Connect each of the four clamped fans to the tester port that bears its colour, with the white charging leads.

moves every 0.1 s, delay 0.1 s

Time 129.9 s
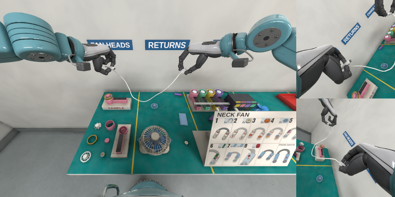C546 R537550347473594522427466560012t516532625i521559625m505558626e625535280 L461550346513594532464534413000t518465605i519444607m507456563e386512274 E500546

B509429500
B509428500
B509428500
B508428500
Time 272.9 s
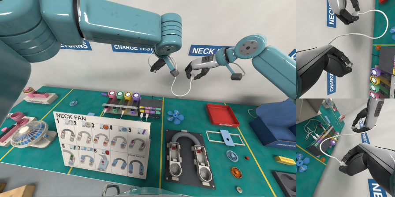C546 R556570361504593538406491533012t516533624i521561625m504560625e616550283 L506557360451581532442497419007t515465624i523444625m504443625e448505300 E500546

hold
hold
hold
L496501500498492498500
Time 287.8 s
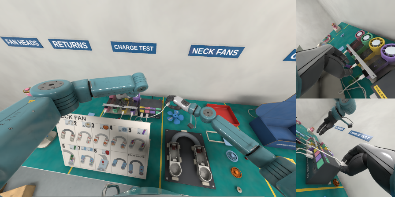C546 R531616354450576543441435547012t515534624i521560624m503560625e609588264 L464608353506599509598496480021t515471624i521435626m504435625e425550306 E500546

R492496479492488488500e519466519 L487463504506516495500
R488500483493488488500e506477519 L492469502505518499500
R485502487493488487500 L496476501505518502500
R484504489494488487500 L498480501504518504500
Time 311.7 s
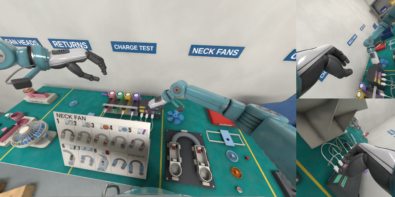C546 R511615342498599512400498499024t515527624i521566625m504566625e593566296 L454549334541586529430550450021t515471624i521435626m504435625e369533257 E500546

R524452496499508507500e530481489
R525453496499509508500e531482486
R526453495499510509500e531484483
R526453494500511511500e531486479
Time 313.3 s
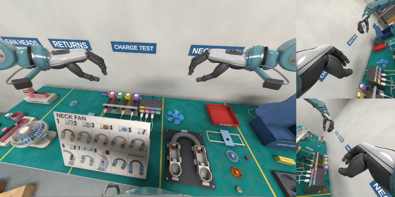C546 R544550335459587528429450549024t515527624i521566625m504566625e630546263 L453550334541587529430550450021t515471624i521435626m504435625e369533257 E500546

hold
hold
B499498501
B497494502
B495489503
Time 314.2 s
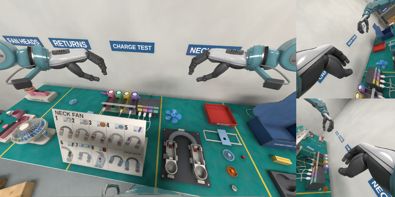C546 R545550335459587528429450549024t515527624i521566625m504566625e631546263 L454550334541586529430550450021t515471624i521435626m504435625e371533256 E500546

B485468511
B483464512
B482461513
B481458514
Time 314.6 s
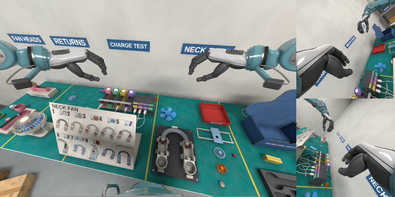C546 R544550335459587528429450549024t515527624i521566625m504566625e630546263 L454550334541586529430550450021t515471624i521435626m504435625e369533257 E500546

B479454516
B477451517
B476448518
B475445518
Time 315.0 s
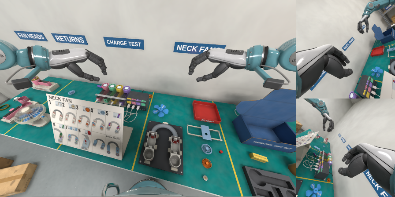C546 R544549335459587528429450549024t515527624i521566625m504566625e630546264 L454550334541586529430550450021t515471624i521435626m504435625e369533257 E500546

B474442519
B473440520
B473438521
B472437521
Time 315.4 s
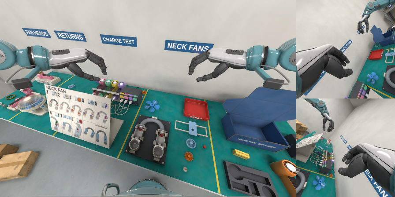C546 R544549335459587528429450549024t515527624i521566625m504566625e630546264 L454550334541586529430550450021t515471624i521435626m504435625e369533257 E500546

B471436522
B470435522
B470433522
B470433522
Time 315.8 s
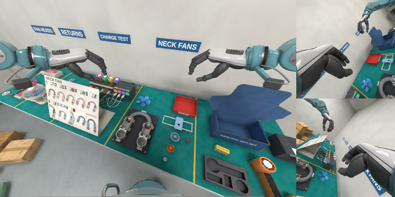C546 R544549335459587528429450549024t515527624i521566625m504566625e633546263 L454550334541586529430550450021t515471624i521435626m504435625e372533254 E500546

B470433523
B470433523
B470433523
B470434522
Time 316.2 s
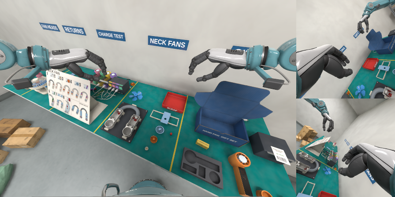C546 R544549335459587528429450549024t515527624i521566625m504566625e633546263 L454550334541586529430550450021t515471624i521435626m504435625e372533254 E500546

B471435522
B472436521
B472438521
B472440520
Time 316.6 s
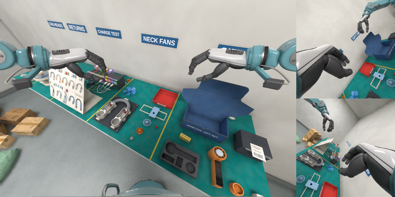C546 R544550335459587528429450549024t515527624i521566625m504566625e630546263 L453550334541586529430550450021t515471624i521435626m504435625e369533257 E500546

B473441520
B475444519
B476447518
B477449517
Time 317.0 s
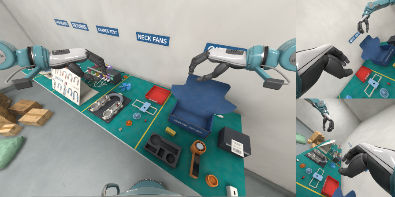C546 R544550335459587528429450549024t515527624i521566625m504566625e632546263 L453549334541586529430550450021t515471624i521435626m504435625e371533255 E500546

B478452516
B480456515
B481459514
B483463512
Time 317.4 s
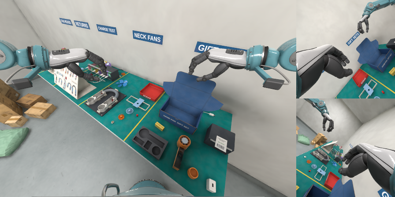C546 R544550335459587528429450549024t515527624i521566625m504566625e630546264 L453550334541586529430550450021t515471624i521435626m504435625e369533257 E500546

B485467511
B486471510
B488474509
B490479507
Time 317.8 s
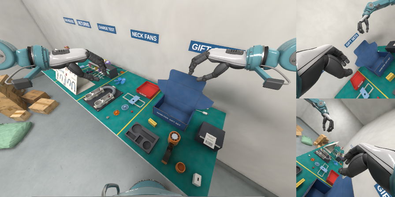C546 R544550335459587528429450549024t515527624i521566625m504566625e631546263 L453550334541587529430550450021t515471624i521435626m504435625e370533256 E500546

B492483506
B494487504
B496492503
B498496501
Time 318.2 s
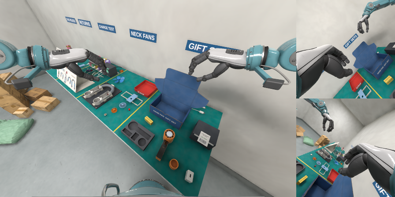C546 R544550335459587528429450549024t515527624i521566625m504566625e629546264 L453549334541587529430550450021t515471624i521435626m504435625e369533257 E500546

hold
hold
hold
hold
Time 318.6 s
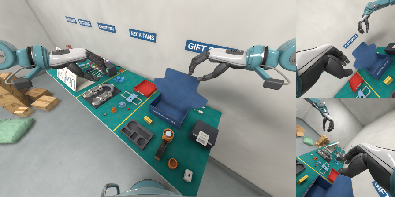C546 R544550335459587528429450549024t515527624i521566625m504566625e630546263 L453550334541587529430550450021t515471624i521435626m504435625e369533257 E500546

R508502501499501499500m500499500
R518505503498503498500t500504500i500496500m500495500
R530508504497506497500
R539510505496507496500i500496500m500495500
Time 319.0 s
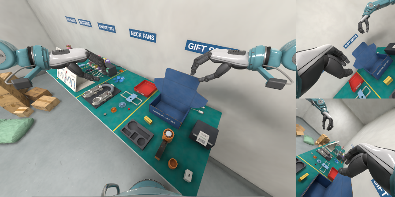C546 R552551336462588528430453554019t515530624i521563625m504563625e631545260 L454550334541586529430550450021t515471624i521435626m504435625e369533257 E500546

R545512506496508495500t500503500i500495500m500495500
R548513507495509495500t500503500m500495500
R550513507495509495500t500503500i500495500m500495500
R549514508495509494500t500503500i500495500m500495500
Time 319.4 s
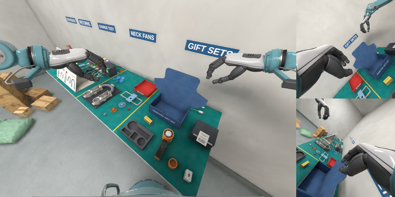C546 R572557339472592526434462565010t515533624i521559625m504557625e634542251 L453550334541586529430550450021t515471624i521435626m504435625e369533257 E500546

R547519509494510494500t500503500i500495500m500495500
R543525511493510494500t500504500i500495500m500495500
R536533514493510494500i500495500
R528540516493511495500t500504500
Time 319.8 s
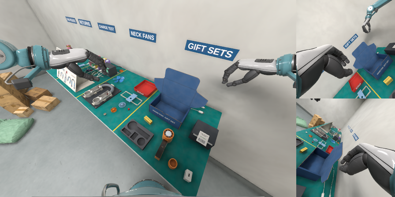C546 R589565342482596521441472576002t516536624i521554626m504552625e635542250 L453550334541586529430550450021t515471624i521435626m504435625e369533257 E500546

R520544518493511495500t500504500
R515546519493510495500t500504500
R513548519493510496500t500504500
R512548518494510496500t500502499i500497499m500499500e493513518
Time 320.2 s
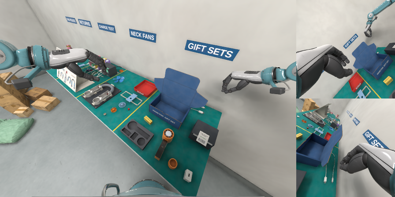C546 R598587351492599511453486587000t515540624i521552626m504551625e632548256 L453550334541587529430550450021t515471624i521435626m504435625e369533257 E500546

R511546517494509496500t500507498i499494498m501497499
R509544516495508496500t500506498
R505543514496507497500t500503499i499497499m500499500
R503540512497505498500
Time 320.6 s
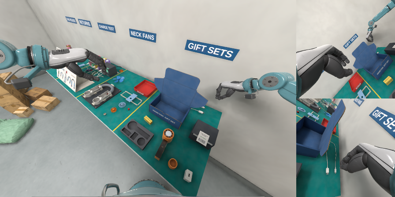C546 R602604357497600504462495592000t515541624i521551626m505549625e628554264 L453549334541587529430550450021t515471624i521435626m504435625e369533257 E500546

R501537510498503498500
R498534508499503499500
R497532507499502499500m500500499
R496530506499501499500
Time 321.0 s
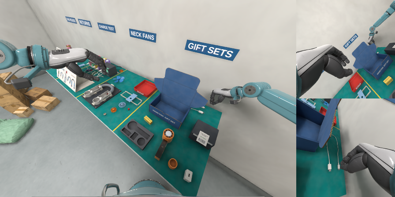C546 R602621361499600501467499594000t515541624i521551626m504549625e624561269 L453549334541587529430550450021t515471624i521435626m504435625e369533257 E500546

R496530506
R496529506500501500500
R496524505
R497518503500501499500
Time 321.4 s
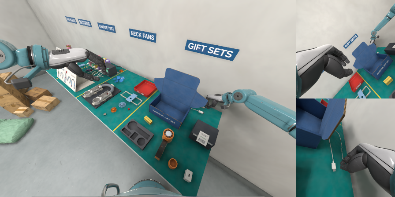C546 R600632363499600500468499595000t515541624i521551626m504549624e619567272 L453549334541587529430550450021t515471624i521435626m504435625e369533257 E500546

R499510502
hold
R500500500
hold
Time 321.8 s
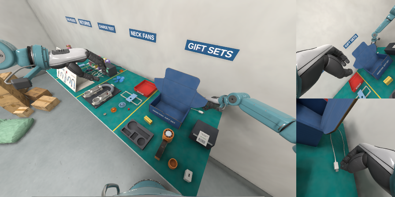C546 R600636364500600500469500595000t515541624i521551626m504549624e618568273 L453549334541587529430550450021t515471624i521435626m504435625e369533257 E500546

R499501500
R497507502
R495515503499500500500
R495517503
R497515502
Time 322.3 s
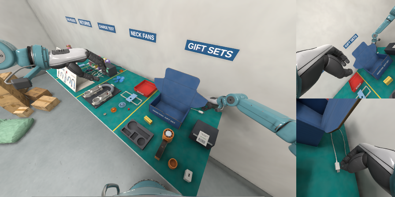C546 R598640364500600500469500595000t515541624i521551626m504549624e615570275 L453549334541587529430550450021t515471624i521435626m504435625e369533257 E500546

R499512501
R500510500
R502507498500498500500
R506505495500496500500t501505498i500496498m500499500
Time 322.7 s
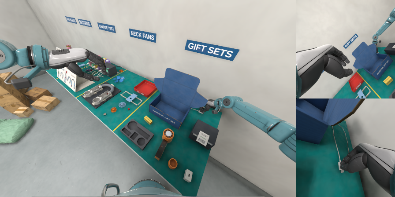C546 R598644365500600500469500595000t515540624i521550626m504549624e613572276 L453549334541586529430550450021t515471624i521435626m504435625e369533257 E500546

R511505491500493500500t501510497i500492497m500497499
R515505488499490500500t502512495i499491496
R516505487499489499500t501512496
R516505487499489499500
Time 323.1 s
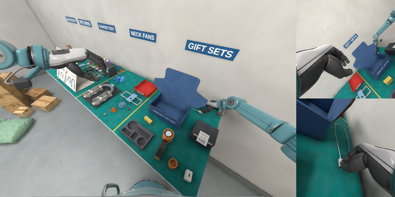C546 R603644362499600500456499590000t515543623i521550625m504548624e615572274 L454549334541586529430550450021t515471624i521435626m504435625e369533257 E500546

R517505487499490499500m501498499
R515500489500490500500
R513498489500490500500
R511496491500491500500
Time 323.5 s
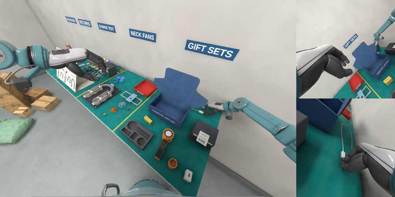C546 R609645357500600500445500583000t514543624i520551625m504549624e616573272 L453549334541587529430550450021t515471624i521435626m504435625e369533257 E500546

R507492495
R503488498t501503499i500496499m499500500
R500491500t501500499i501498499m500501500
R500496500i501498499
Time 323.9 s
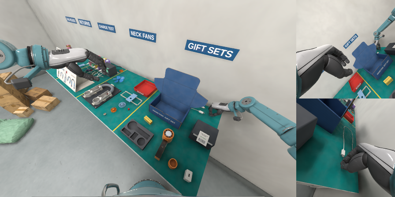C546 R611642355500600500440500580000t514542624i521551626m504549625e617571271 L453549334541587529430550450021t515471624i521435626m504435625e369533257 E500546

hold
hold
R497501503500503500500t500501500e500497502
R494501505500506500500t500495501i500505501m500506501
